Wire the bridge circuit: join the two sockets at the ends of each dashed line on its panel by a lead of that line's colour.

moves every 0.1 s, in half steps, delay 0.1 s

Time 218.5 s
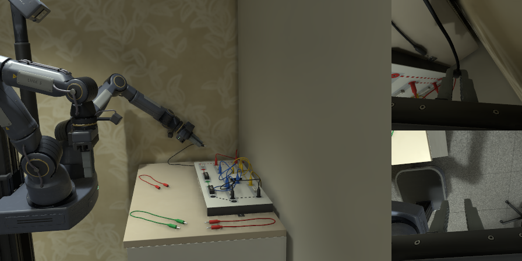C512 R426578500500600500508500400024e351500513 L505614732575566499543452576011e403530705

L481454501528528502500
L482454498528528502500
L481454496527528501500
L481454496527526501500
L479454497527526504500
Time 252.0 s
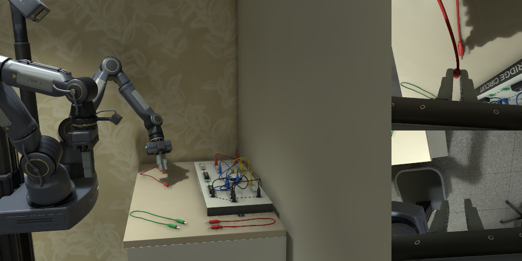C512 R426578500500600500508500400024e351500513 L463622650518586452593500536011e404511684

L540468548530520509500
L542470551532520507500
L543474553532520507500
L542478551531520506500
L544482554532520505500
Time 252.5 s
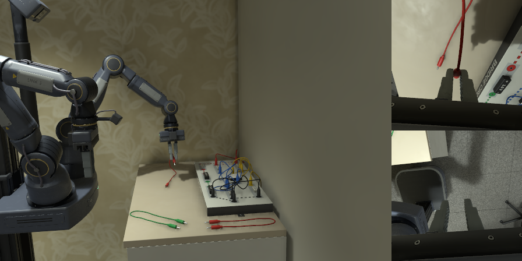C512 R426578500500600500508500400024e351500513 L474614663504597476598500519011e409509673

L543486556531520503500
L540488552530520501500e530518484
L542492551532520500500
L542494551533520499500
L541498550532520497500
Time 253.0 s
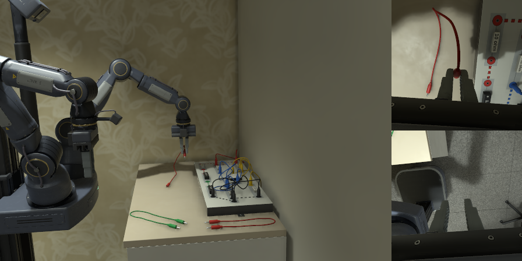C512 R426578500500600500508500400024e351500513 L486612678500600505600500500011e418513667

L539500551532520497500
L538504552531520496500
L538506549531522496500
L533510545532520493500
L531514539530520491500
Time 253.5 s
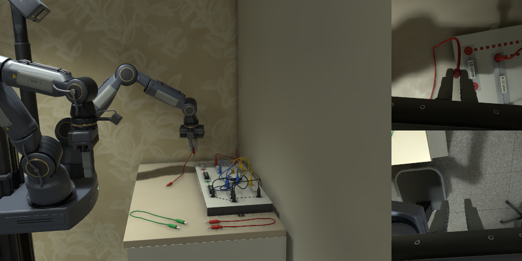C512 R426578500500600500508500400024e351500513 L497613691506594532598500481011e426518662

L528520537530520491500
L524526532530520491500
L517528522529520490500
L509526513522516490500
L503520505516512492500
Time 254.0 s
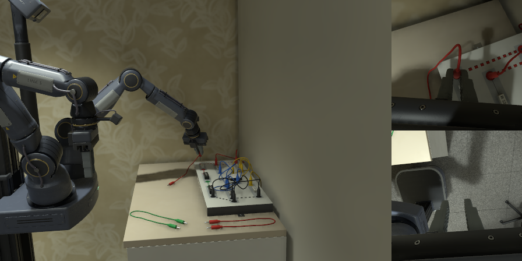C512 R426578500500600500508500400024e351500513 L503619699521581554593500463011e431522653

L498516501511508495500
L497508499508504497500
hold
L498500501
hold
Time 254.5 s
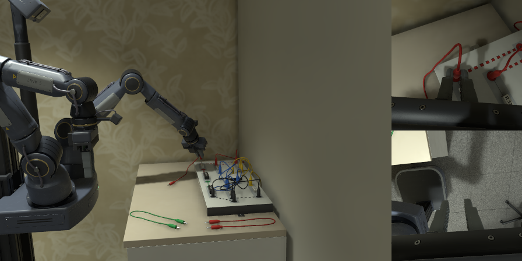C512 R426578500500600500508500400024e351500513 L504622700526576559591500459011e434524646

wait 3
L500500500
L500504500
L498508501
L498508501
L497510499
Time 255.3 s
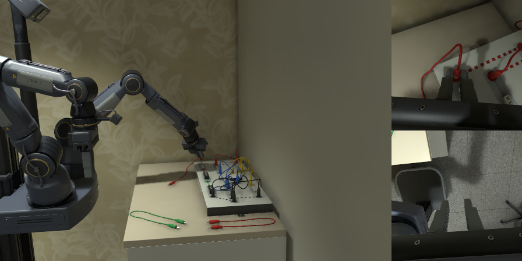C512 R426578500500600500508500400024e351500513 L504623700526576559591500459011e434525646

L497510499
L498510501
L499512498
L497512499
L496514498498500501500
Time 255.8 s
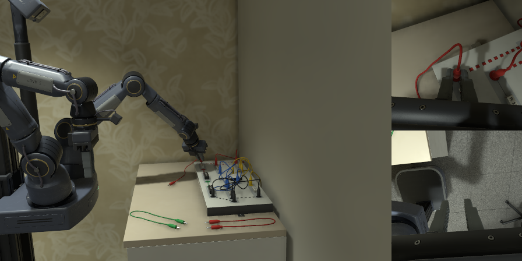C512 R426578500500600500508500400024e351500513 L504626700526576559591500459011e436526645

L496514498
L496514498
L494518499497500502500
L494522499
L494524499495498503500
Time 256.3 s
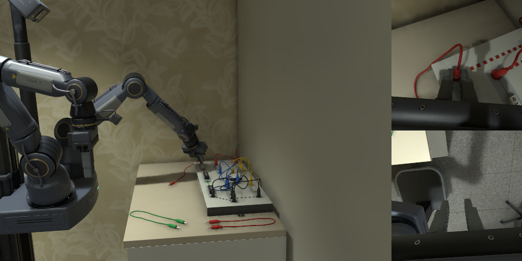C512 R426578499500600500508500400024e351500513 L504628700527576560591500459011e437528644

L493522497
L492526498
L493528500
L499500503500500500500
hold
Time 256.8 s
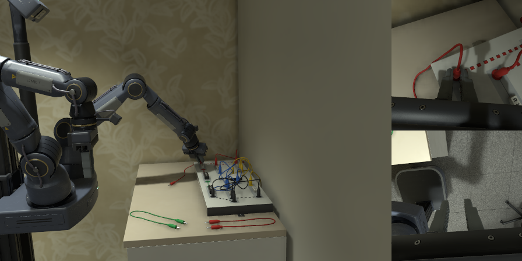C512 R426578499501600500508500400024e351500513 L504629700527576560592500460011e438529644

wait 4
L498498501
hold
hold
L498498501500500500514
hold
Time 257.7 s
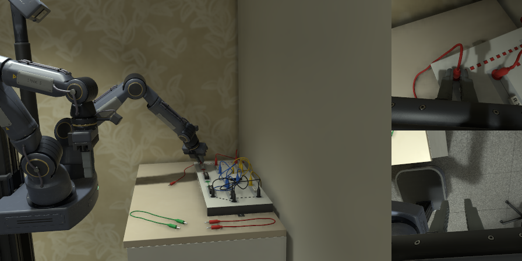C512 R426578500500600500508500400024e351500513 L504629700526576560592500460011e437528644

hold
hold
hold
hold
L497492495496500501500
L492478488487502506500
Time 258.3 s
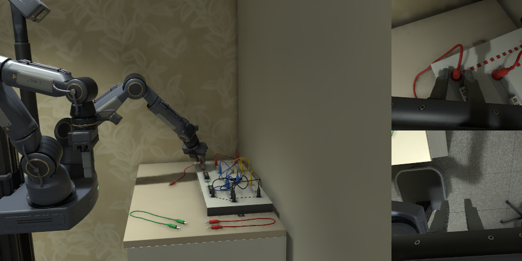C512 R426578500500600500508500400024e351500513 L504628700526576560592500460025e437528644

L485464479478502510500
L480454467470502513500
L475454459469502514500
L471456454465504516500
L467464452465504516500
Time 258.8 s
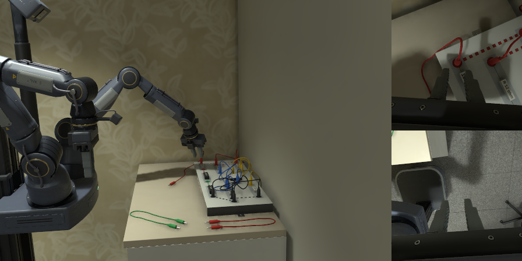C512 R426578500500600500508500400024e351500513 L501619693520588543591500458025e428519657

L465470452465504516500
L463478450465504516500
L463482450466502518500
L462488451466502518500
L461494449466504518500
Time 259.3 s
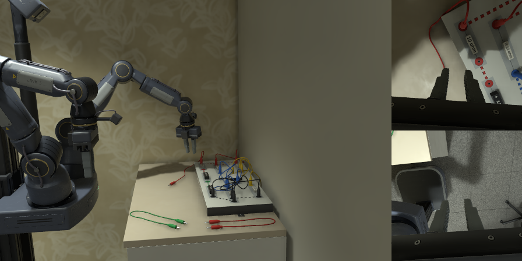C512 R426578500500600500508500400024e351500513 L492612680506599513589500455025e420515668

L461500449466504518500
L462504451468502517500
L462510455468502517500
L462516455466504518500
L464522457466504518500
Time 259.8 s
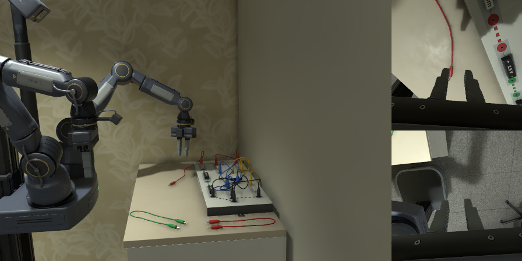C512 R426578500500600500508500400024e351500513 L482612667491598483588500453025e419517674

L467524462468504517500
L468528464467504520500
L470534467467502520500
L474538472467502520500
L477544477466504518500
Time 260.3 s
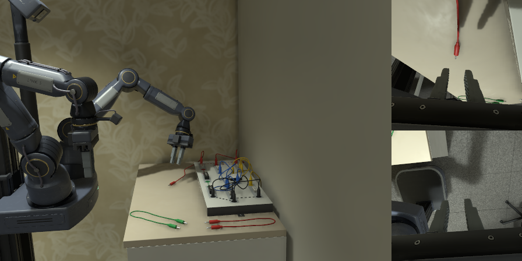C512 R426578500500600500508500400024e351500513 L474620656474586455586500450025e424526681

L484544484471504517500
L490540490474502515500
L494530495481502511500
L494522499488500508500
L497510499493500505500
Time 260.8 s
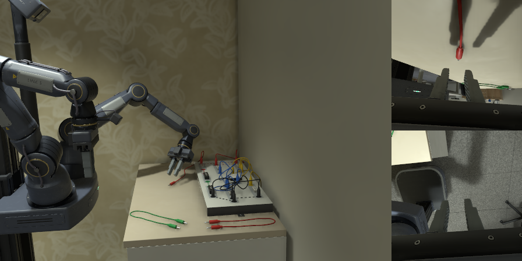C512 R426578500500600500508500400024e351500513 L470630652461567437585500447025e431543686

hold
hold
hold
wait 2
L499500498
hold
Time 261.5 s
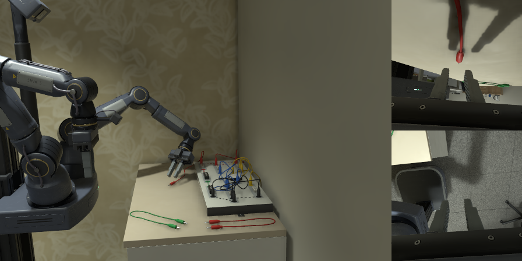C512 R426578500500600500508500400024e351500513 L470632652460564435585500447025e432546687

hold
hold
L502518499
L504538499
L503538501502498499500
L500524500
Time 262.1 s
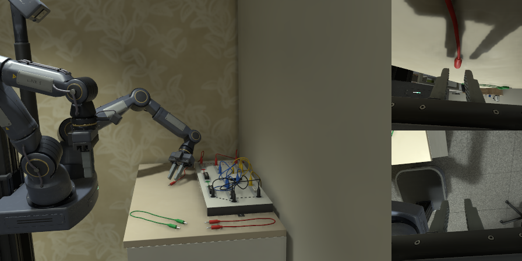C512 R426578500500600500508500400024e351500513 L471636652460564435585500447025e434549687

L497510499
hold
hold
L498500501500500500475
hold
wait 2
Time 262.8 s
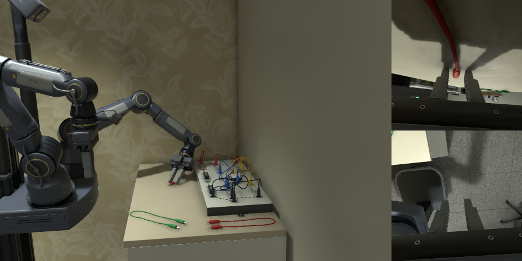C512 R426578500500600500508500400024e351500513 L471639652460564435585500448025e435551687

hold
hold
L500486500503502498500
L500462500508506494500
L507432503517510489500
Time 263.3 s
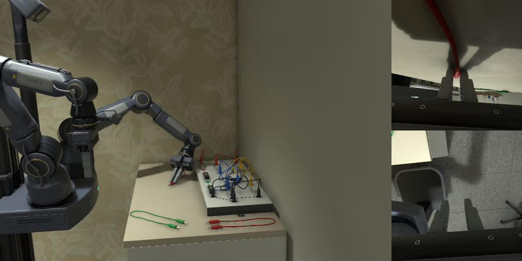C512 R426578500500600500508500400024e351500513 L471638652460565435585500447011e434550686

L513408508521514485500e477422477
L522398514525516483500
L532398522526516482500
L543402531525518480500
L550408538524518479500
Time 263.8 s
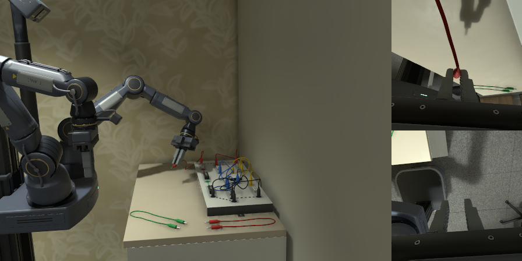C512 R426578500500600500508500400024e351500513 L476616655463581454578500438011e429531680

L559416544525518476500
L565426550525518476500
L572434555525520473500
L574448556524520474500
L578458558522518473500
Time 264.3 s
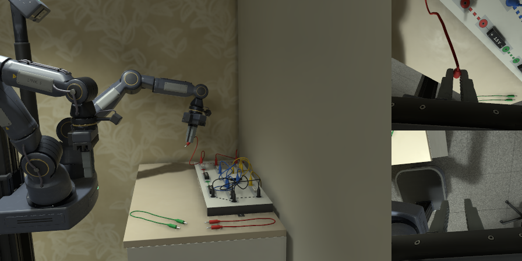C512 R426578500500600500508500400024e351500513 L493595667477595480566500425011e429526672

L581468561521518471500
L582480563520520469500
L583490562520520469500
L582502560520518469500
L582512560517518469500
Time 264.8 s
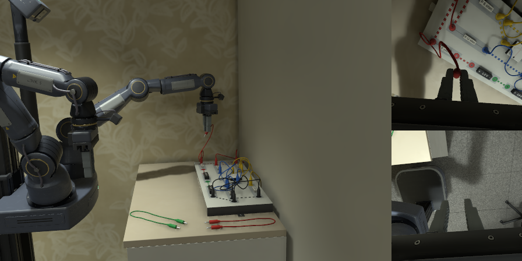C512 R426578500500600500508500400024e351500513 L515587683501600500552500415011e438536668

L580524557516518467500
L578538554515520465500
L572548548515518465500
L567562541512518465500
L559574533511518466500
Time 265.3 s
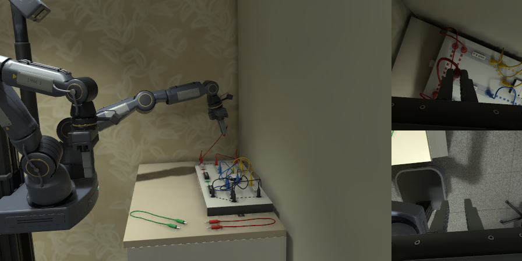C512 R426578500500600500508500400024e351500513 L535595698530595513537501407011e442549670

L550586524510520464500
L538588513508518466500
L525578505505514472500
L513562498503510479500
L505542497503508486500
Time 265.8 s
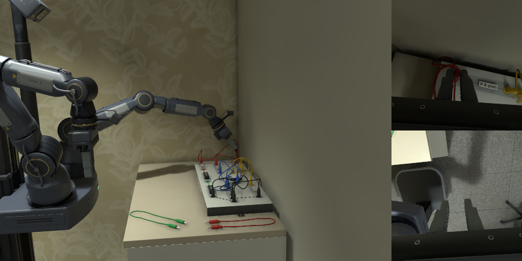C512 R426578500500600500508500400024e351500513 L548616703557581513522500402011e440550678

L499526496502504492500
hold
hold
hold
hold
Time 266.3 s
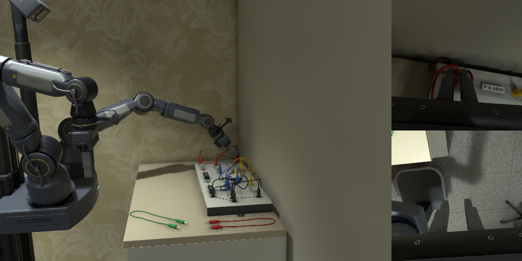C512 R426578500500600500508500400024e351500513 L549622703563576512519500402011e439551680

hold
L499504503
L502508506
L499508513
L497504521
L498500528
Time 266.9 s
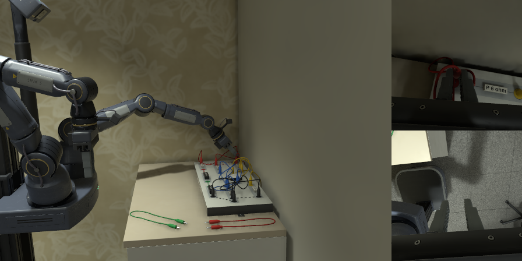C512 R426578500500600500508500400024e351500513 L549624704563577512519500402011e439554680

L499498530
L498496526
L497492517
L494490499
L492492484
